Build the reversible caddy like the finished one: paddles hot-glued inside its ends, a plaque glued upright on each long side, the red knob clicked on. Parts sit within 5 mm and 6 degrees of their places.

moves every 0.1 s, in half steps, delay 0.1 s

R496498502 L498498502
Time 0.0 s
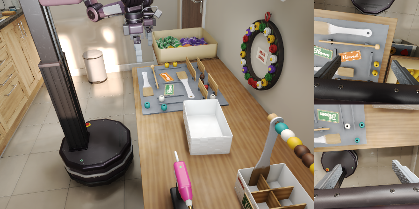C535 R478590460500600500514500401110e421478436 L484613564500600500486500599110e406579605

B500498499
B502494497
B503488494
B505482492
B506475489
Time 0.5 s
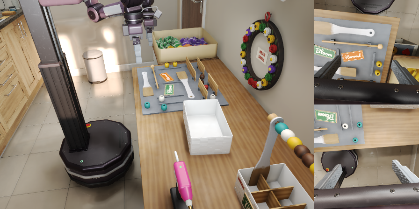C535 R478590454500600500513500401110e421478431 L486613558500600500487500599110e409579600

B508470486
B509465484
B510461482
B510457480
B511454478
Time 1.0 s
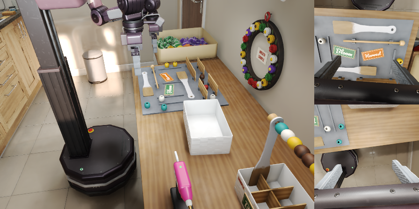C535 R479590427500600500506500400110e420478409 L494613530500600500494500600110e420579578

B512450476
B512447475
B512446475
B513445475
B513445474
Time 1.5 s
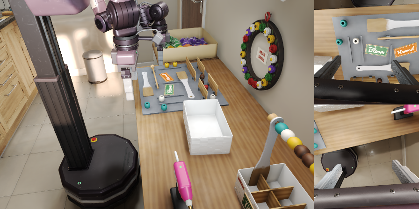C535 R477591389500600500497500400110e416478376 L501613490500600500503500600110e432579545

B513445474
B513447475
B513448476
B512450477
B511453478
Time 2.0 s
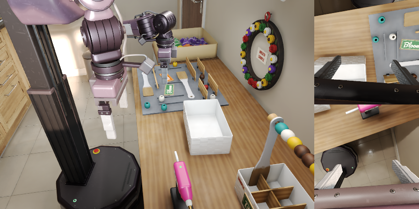C535 R471590351500600500487500401110e409478344 L505613450500600500513500599110e441579511

B511456479
B510460481
R498496504 B508465484
B507471486
B506476489
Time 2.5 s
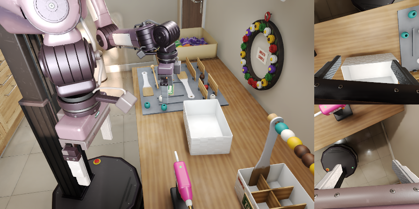C535 R464591324500600500480500402110e403478322 L505613420500600500520500598110e446579486

B505481491
B503487494
B502493497
hold
hold
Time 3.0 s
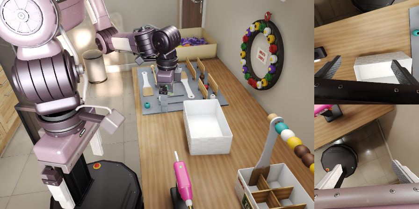C535 R462590317500600500478500402110e400478315 L505613412500600500522500598110e447579478

hold
hold
hold
hold
L502498500500502498500
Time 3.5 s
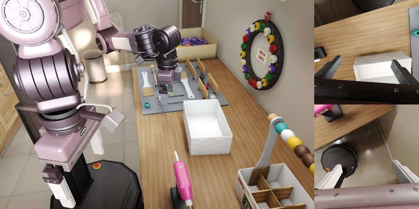C535 R462590317500600500478500402110e401478315 L505613412500600500522500598110e447579478

L512492500500504492500
L526484494500508482500
L540474485500514472500
L552464475500522464500
L558456467499526458500
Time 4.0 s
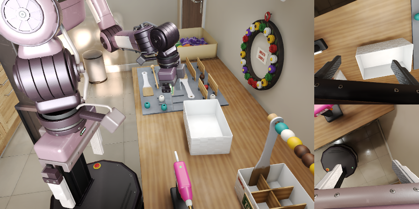C535 R462590317500600500478500402110e401478315 L516607407524597499534493594110e454578481

L559448459499532454500
L557444453499538450500
L549444447501544448500
L537448445503550448500e570458533
L525460450505556454500e575448539
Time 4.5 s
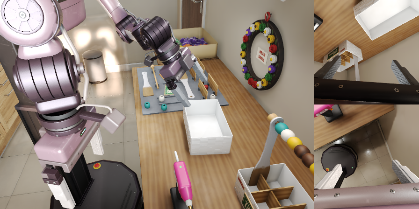C535 R462590317500600500478500402110e400478315 L529593393561578484558470576110e472569488

L511478460507560462500e573440541
L500502478514560470500e569432545
L492526506522560478500e563426547
L493548538528556488500e555420551
L495566574534548500500e547414551
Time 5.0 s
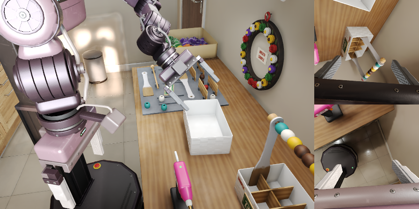C535 R462590317500600500478500402110e400478315 L530599393561568459579443523110e490549502

L500576612540538509500e537412551
L504576648544528517500e527414554
L506568678546516525500e519414554
L505554698546504529500e509420550
L499536708544494531500e501422548
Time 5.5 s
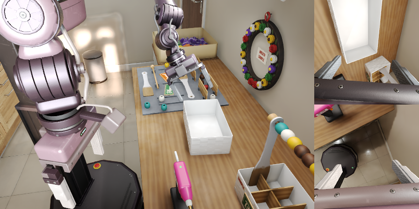C535 R462590317500600500478500402110e400478315 L531617438538591483590459487110e497525518

L489518708542486531500e495428546
L479502700538480531500e489438542
L469492682534474530500e489446538
L462482659528472528500e486456530
L460478635524474524500e486464524
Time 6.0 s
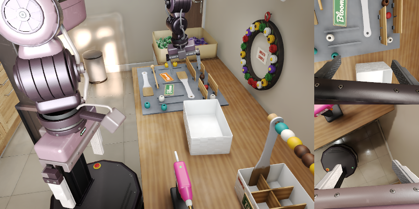C535 R462590317500600500478500402110e400478315 L524616488511598518599489499110e493508531

L459476609520478520500e488474518
R498498502 L463478585516480516500e490480514
L471484560512484512500e492486510
L482490534506490508500e498492502
L490494514
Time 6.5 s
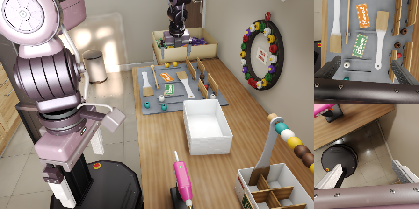C535 R462590317500600500478500402110e400478315 L517611506496596529599500513110e489503537

hold
L498500502502500500500
hold
hold
hold
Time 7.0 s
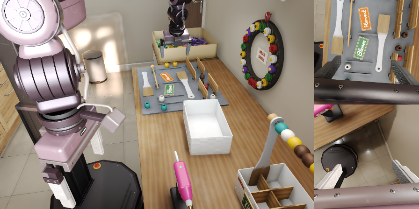C535 R462590317500600500478500402110e400478315 L517612506496595530599500513110e489503536

hold
L496498504
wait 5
R498500502502500498500
R498502502506502496500e490516494
R498504502508502494500
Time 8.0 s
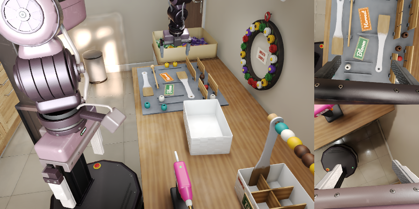C535 R462591317501600501478502402110e399479315 L517611506496595530599500513110e489503537

R498506502510502494500e482526492
R500508506512500494500e480536488
R504510512514500492500e480540488
R508512516516498490500e478546488
R512516522518496488500e478554488
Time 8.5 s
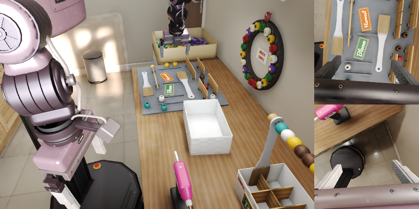C535 R464593319508599513478514404110e392488312 L517611506496595530599500513110e489503537

R518518532520496488500e484558488 L498500502
R525520540522492486500e492566490
R531520550522488486500e498574490
R539518561524486484500e506580492
R547514571524482482500
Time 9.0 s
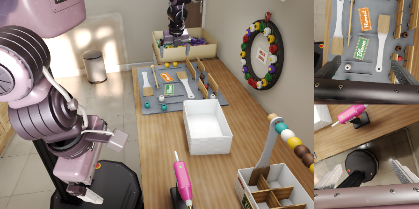C535 R471599329518592534489536408110e390505310 L516611506496595530599500513110e489503537

R553510581524478480500e526578498
R557506589524476480500e538572501
R565498599522472478500e554568503
R565494603516468478500e566562507
R563488605512466478500e576554511
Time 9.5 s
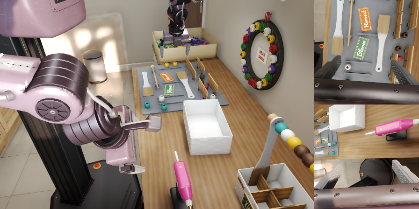C535 R488601353524578558519555419110e402524310 L516612506496595530599500513110e489503537

R562482609510462480500e586544517
R558476609506460480500e594530521
R553472607502460478500e596516525
R547470603498458478500e596500529
R541466595494456478500e598490535
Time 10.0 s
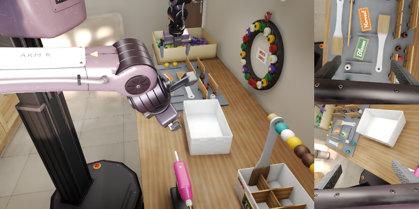C535 R505596383513570570558552437110e427530316 L517612506496595530599500513110e489503537

R535466588492458478500e593478537
R529468580488458478500e589468541
R525468568484460478500e585460543
R523470556484462480500e575452545
R519474546482464480500e565446545
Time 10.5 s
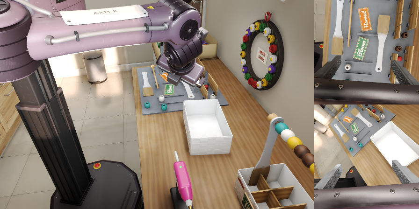C535 R515587405500576564588531463110e450521327 L517612506496595530599500513110e489503537

R518476534480468480500e561448545
R516476526480470482500e551448545
R514478518480474484500e541448543
R514480512480478486500e535450544
R514480506482480488500e529454538
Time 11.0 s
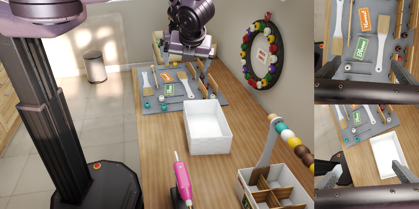C535 R520581414497588548599510487110e463506338 L517612507496595530599500513110e489503537

R512482504486482490500e522460534
R508486500488486490500
R508488498488490492500
R504492498492492496500
R502492498496496496500
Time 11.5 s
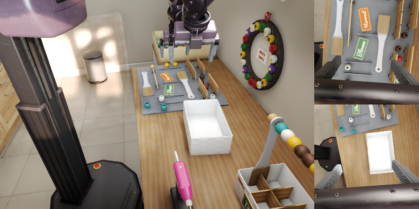C535 R524577414499594535600501501110e466498345 L517612507496595530599500513110e489503537

hold
hold
R496500498500500500500
hold
R496504500500500500460
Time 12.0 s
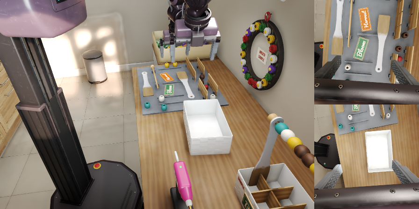C535 R525577414499594534600500502110e466498345 L517612506496595530599500513110e489503537

R496520502500500500460
R496544504500500500460e508514510
R496576506
R496600508500500500460
R494614510500500500460
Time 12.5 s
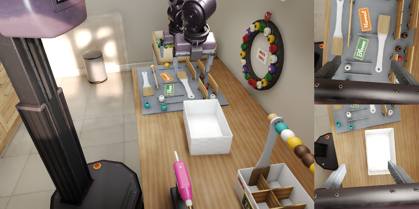C535 R524596416499594534600501502070e469505347 L517612507496595530599500513110e489503537

R496618510500500500460
R496620510500500500467
R496618512
R496612514e507562548
R496598514e505554550
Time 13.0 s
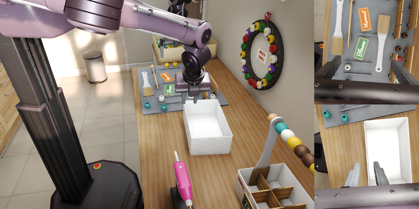C535 R524629420498594534600501502030e472524357 L517612507496595530599500513110e489503537

R496570512
R496542506
R498516502
hold
R498498498500500498500
